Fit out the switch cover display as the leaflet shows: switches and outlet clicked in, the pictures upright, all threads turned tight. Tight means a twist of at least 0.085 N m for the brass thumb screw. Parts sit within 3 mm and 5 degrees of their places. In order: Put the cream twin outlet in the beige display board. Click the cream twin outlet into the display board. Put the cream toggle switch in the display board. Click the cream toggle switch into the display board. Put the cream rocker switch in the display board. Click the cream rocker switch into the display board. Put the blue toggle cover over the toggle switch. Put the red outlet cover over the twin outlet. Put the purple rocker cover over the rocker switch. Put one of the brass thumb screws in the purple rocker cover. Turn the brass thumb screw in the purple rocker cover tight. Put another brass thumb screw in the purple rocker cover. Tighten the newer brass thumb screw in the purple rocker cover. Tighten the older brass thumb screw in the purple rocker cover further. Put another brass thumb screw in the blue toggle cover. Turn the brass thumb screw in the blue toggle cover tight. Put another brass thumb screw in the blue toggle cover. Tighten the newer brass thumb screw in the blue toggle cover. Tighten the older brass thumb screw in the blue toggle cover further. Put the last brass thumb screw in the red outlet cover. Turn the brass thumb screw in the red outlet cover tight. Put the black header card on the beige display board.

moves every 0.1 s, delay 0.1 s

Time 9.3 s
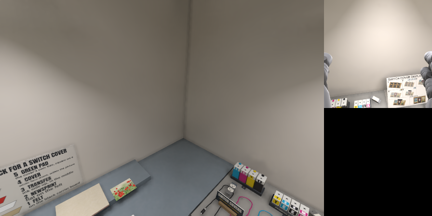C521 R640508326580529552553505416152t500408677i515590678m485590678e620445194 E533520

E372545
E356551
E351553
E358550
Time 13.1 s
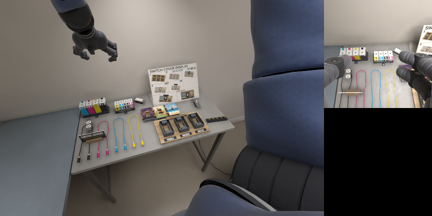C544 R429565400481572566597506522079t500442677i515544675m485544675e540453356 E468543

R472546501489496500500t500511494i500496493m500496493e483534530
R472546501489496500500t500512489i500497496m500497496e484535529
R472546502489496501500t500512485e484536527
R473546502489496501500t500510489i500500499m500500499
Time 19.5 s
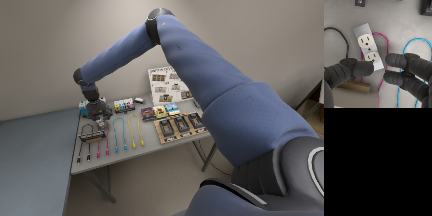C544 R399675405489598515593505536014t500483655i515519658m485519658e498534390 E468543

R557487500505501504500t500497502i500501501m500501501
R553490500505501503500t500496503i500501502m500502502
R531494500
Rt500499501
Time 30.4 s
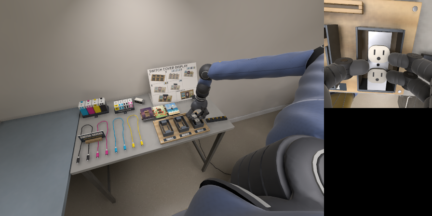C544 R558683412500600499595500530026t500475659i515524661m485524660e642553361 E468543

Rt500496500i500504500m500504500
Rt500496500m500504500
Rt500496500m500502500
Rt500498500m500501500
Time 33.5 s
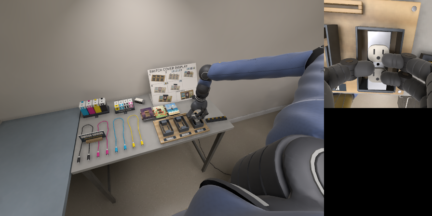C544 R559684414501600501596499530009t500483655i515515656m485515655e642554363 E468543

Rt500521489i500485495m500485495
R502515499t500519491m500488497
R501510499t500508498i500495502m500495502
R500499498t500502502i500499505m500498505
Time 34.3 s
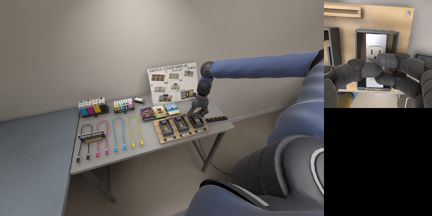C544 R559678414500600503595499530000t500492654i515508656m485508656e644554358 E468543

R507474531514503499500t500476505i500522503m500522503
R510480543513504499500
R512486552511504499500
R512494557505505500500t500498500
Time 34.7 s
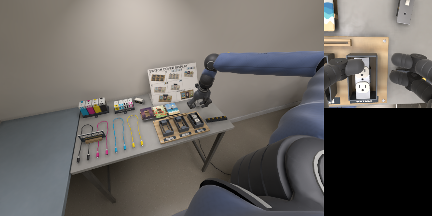C544 R563668431502598521597493524042t500466660i515531660m485531660e648554355 E468543

R512502558499505501500t500500499
R512509553493504501500t500501498
R510513545488503502500t500501499e461493535
R507513534488502502500
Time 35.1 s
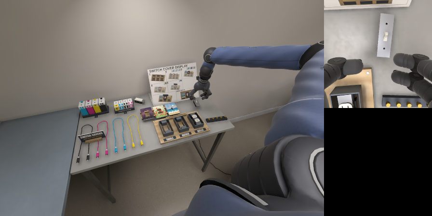C544 R568671454501599515598496518044t500466659i515532660m485533660e639552363 E468543

R505511524491502501500
R504513514494502500500
R502514508496501500500
R501509503
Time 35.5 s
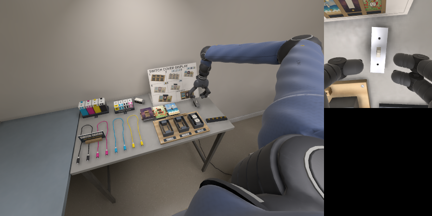C544 R571677463500600501599500516044t500466659i515532660m485533660e625552374 E468543

hold
R500499498
hold
hold
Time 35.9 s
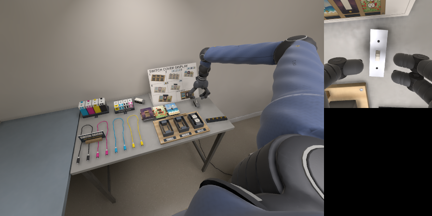C544 R571679464500600500599500516044t500466659i515532660m485533660e622553376 E468543

hold
hold
R500498498
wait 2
R500498499
hold
R500503498
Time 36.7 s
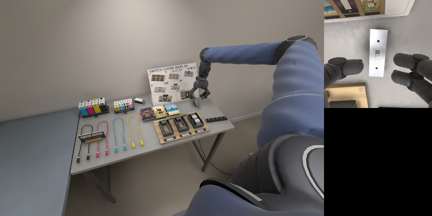C544 R571679464500600500599500516044t500466659i515532660m485533660e623553376 E468543

R500511498
R500517499
R499517499
R499514498
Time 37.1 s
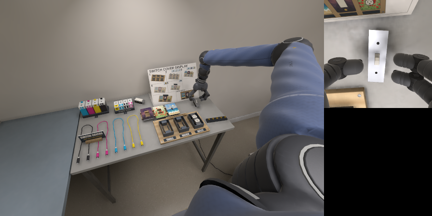C544 R571685464500600500599500516044t500466659i515532660m485533660e621554377 E468543

R500512498
R500508498
hold
hold
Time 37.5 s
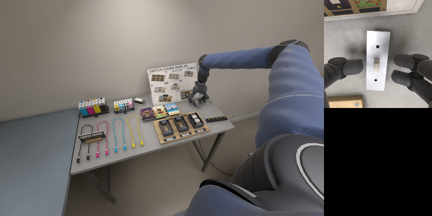C544 R571691464500600500599500516044t500466659i515532660m485533660e620557378 E468543

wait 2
Rt500505500i500496500m500496500
Rt500513500i500488500m500488500
Ri500488500
Rt500500499i500500499m500500499
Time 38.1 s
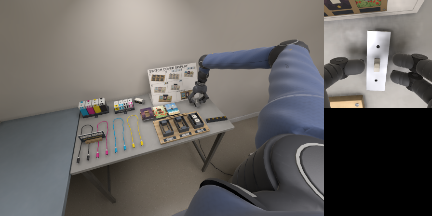C544 R571690464500600500599500516040t500468659i515531660m485531660e620557378 E468543

Rt500500498i500500499m500500499
hold
Rt500503499i500497499m500498499
Rm500497499
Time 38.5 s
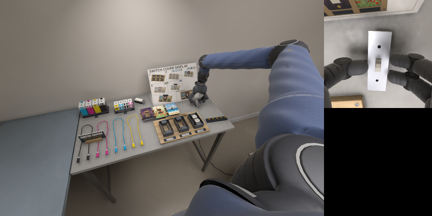C544 R571691464500600500599500516029t500474658i515526660m485526659e620557378 E468543

Rt500499501i500499501m500496501
Rt500500501m500500501
Rt500503499i500498500m500499500
R499497499t500502499
R499488497t500503499i500497499m500498499
R497477495502499499500t500503499
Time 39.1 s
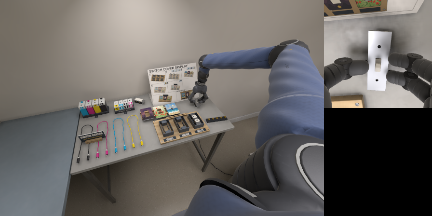C544 R571690464500600500599500516027t500475658i515524660m485524660e620557378 E468543

R491472488505499499500t500503499
R483473480508499500500t500504498m500497499e521492485
R476474472512499500500t500505498i500496498e525495481
R470474466514499499500m500496499e526497479
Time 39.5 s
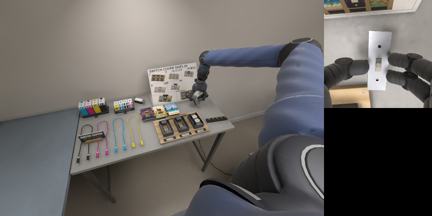C544 R567681460500600507599498517026t500475658i515524660m485524660e628553372 E468543

R467476462514498499500t500506498i500495498
R464479460512497500500m500495498
R461483458509497501500t500507497i500494498
R459488456506498501500m500494498
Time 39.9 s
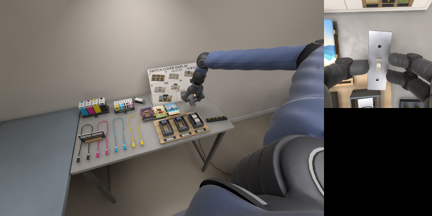C544 R553670445501596528598493519026t500475659i515524660m485524660e637552365 E468543

R458493454502497501500e491497508
R458497454499497502500e487495511
R458499455496497501500e480494516
R459501455493497500500
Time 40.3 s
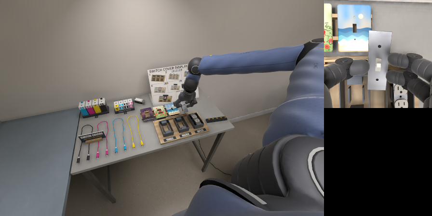C544 R538668429499594533597493522026t500475659i515524660m485524660e634552368 E468543

R459502458490497500500
R461503460487498499500
R465504464485498498500e465496523
R469505468485498498500e467497520
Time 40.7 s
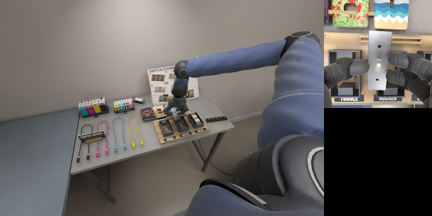C544 R518669408498598521596496527026t500475659i515524660m485524660e621549378 E468543

R476504476488498499500e472498515
R483504482491499499500
R488508488493499500500
R492512491495499500500
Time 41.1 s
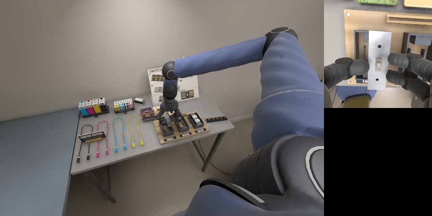C544 R508672397500600504596499530026t500475659i515524660m485524660e608548385 E468543

R496508495
hold
hold
hold
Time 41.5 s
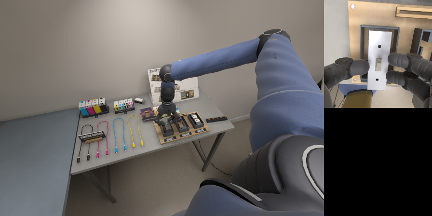C544 R506676395500600500595500530026t500475659i515524660m485524660e605550386 E468543

R499504499
R499510500500501500500
R499513500
R499512500
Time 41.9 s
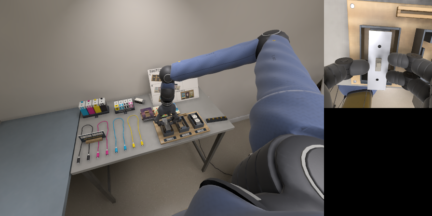C544 R506678395500600500595500530026t500475659i515524660m485524660e604551387 E468543

R500509499
R500506498t500506497i500495498m500495498
R500503498t500502499i500498499m500498499
Rt500499500i500501500m500501500
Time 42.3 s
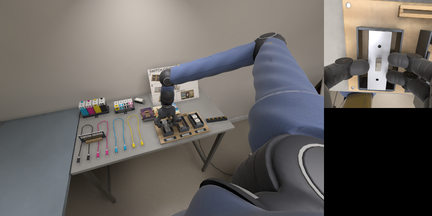C544 R506683395500600500596500530026t500475659i515524660m485524660e604553387 E468543

Rt500498500i500502500m500502500
Rt500496500i500504500m500504500
Rt500495500i500504500m500504500
hold
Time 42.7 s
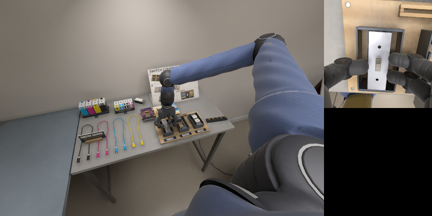C544 R506683395500600500596500530029t500474659i515525660m485526660e604554387 E468543

hold
hold
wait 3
R500495499
R501493499t500507500i500495500m500496500
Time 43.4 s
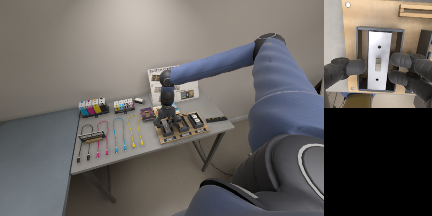C544 R506683395500600500596500530036t500470659i515528660m485528660e604554387 E468543

Rt500508500i500488500m500488500
R500497498
Ri500494500m500495500
Ri500497500m500497500
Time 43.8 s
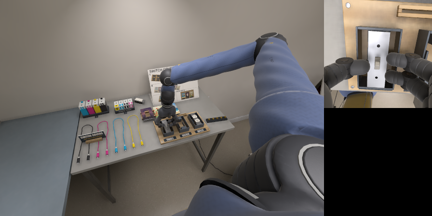C544 R506682395500600500596500530020t500477659i515520661m485520660e604553387 E468543

Rt500501500
Rt500503500m500498500
Rt500501499i500498499m500498499
Rt500507496i500494497m500494497
R500502499t500502499i500498499m500498499
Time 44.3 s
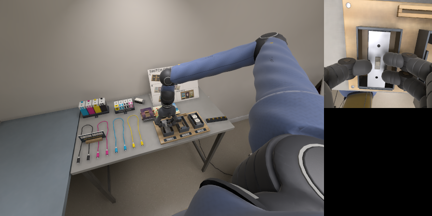C544 R506682395500600500596500530014t500480659i515517660m485517660e604553387 E468543

R500506499t500506497i500496498m500496498
R499507498t500499502i500503502m500503502
R499507498
R499508499i500504503e497503501
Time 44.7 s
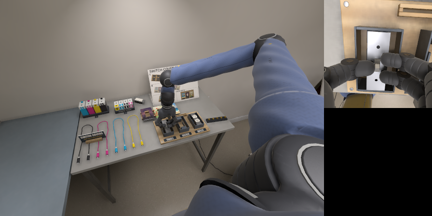C544 R506684395500600500596500530006t500484656i515513658m485513658e604554387 E468543

R500512499i500504503m500504503e498505501
R500515499t500496504i500505503m500504503e498507501
R500517499500500500500t500495505m500505504
R501517499i500505505m500505505
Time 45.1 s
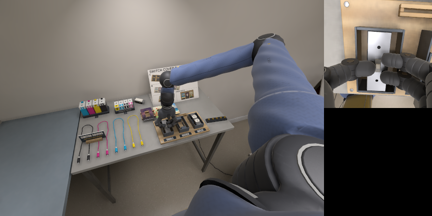C544 R506685397500600500596500530007t500485655i515514657m485515657e603554389 E468543

R501517499t500496505i500505505m500505505
Rt500500502i500501502m500501502
Rt500504500i500497501m500497501
R501515499t500507498i500494499m500494499
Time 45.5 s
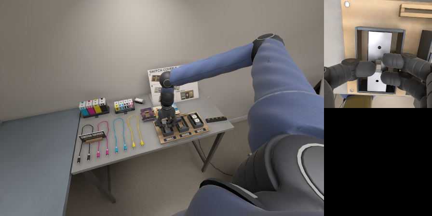C544 R506685397500600501595500530007t500485655i515515657m485515656e603554390 E468543

R501504499t500510497i500492499m500492499
R501491499
R500477500500502500500
R499466501501505501500t500506497i500496499m500496499
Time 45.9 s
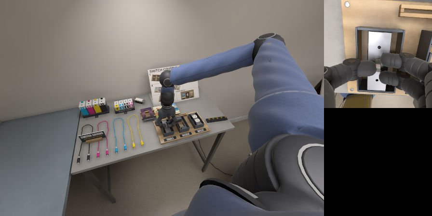C544 R506683396500600500596500529001t500488656i515511657m485511656e603554388 E468543

R497470503503513501500t500500499i500502501m500502501e508489496
R493482507504522502500t500488504i500510503m500510503e502494499
R489490513505531503500t500479506i500519503m500519503e499499501
R485492518506538505500t500477505i500521503m500521503e496502502
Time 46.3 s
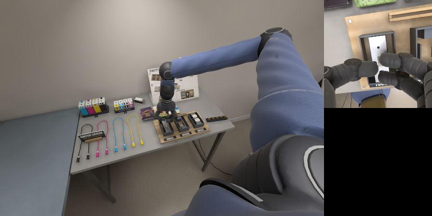C544 R504672398498600504599501511000t500489655i515511657m485511656e605549387 E468543

R484494518507541507500e498504501
R485493518507543509500m500508501e498505501
R486493518506543510500e498503501
R485493519505543511500
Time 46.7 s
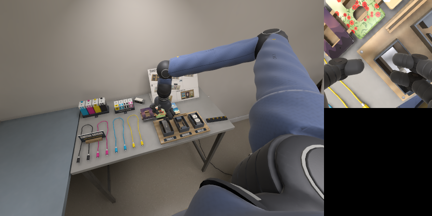C544 R497670408494598517583514446042t500466659i515531660m485531659e604550387 E468543

R485494519504542512500t500500499i500501500
R485494519502542513500
R485496519501543514500e495507503
R484496520500543514500e492506504
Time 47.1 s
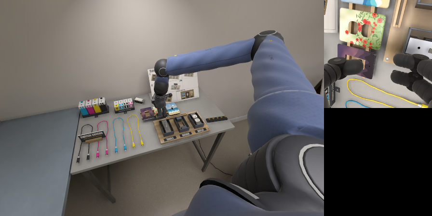C544 R491668417491596526531528409043t500466659i515532660m485532660e601551388 E468543

R484497520499542514500
R484497520499542515500e492508504
R484497520498542515500
R484497520497542515500
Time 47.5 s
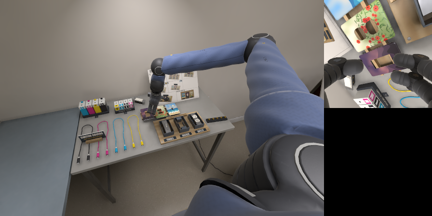C544 R484668426489594531465526410043t500466658i515532660m485532660e597554390 E468543

R485498520496542516500
R485499520495542516500e490506504
R484499520495542515500
R483498520494542515500
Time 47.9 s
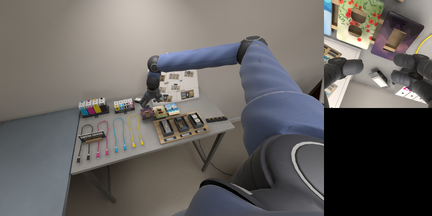C544 R478668435488594532419509443043t500466658i515532660m485532660e591557392 E468543

R484500520493542515500
R484500521493542514500e483511505
R484501521492542512500e478510506
R484501521491542511500e476511506
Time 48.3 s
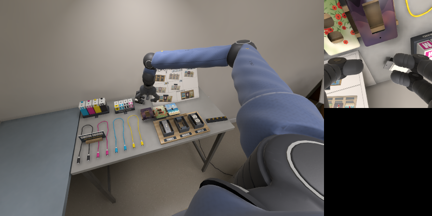C544 R470669445488595530402484511043t500466658i515532660m485532660e584562394 E468543

R484503520491542510500e474512506
R484503520491542509500e470512506
R484503520490542508500e465513506
R485504521489542506500e462512505
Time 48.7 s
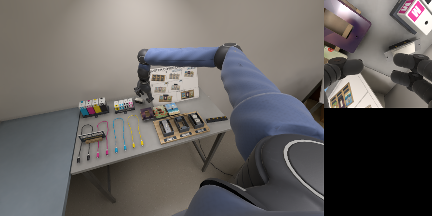C544 R464670455491597523431478569043t500466658i515532660m485532660e572566397 E468543

R485507520489542504500e454502506
R484505520489541502500e448497505
R485503519490539501500
R487505517492536500500
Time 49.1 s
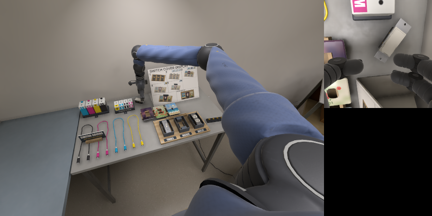C544 R457673464496599509487490599043t500466658i515532660m485532660e553567399 E468543

R490505513494529499500
R492505509496521498500e461501497
R495508505498514498500e468497498
R496510503499509499500e476499497
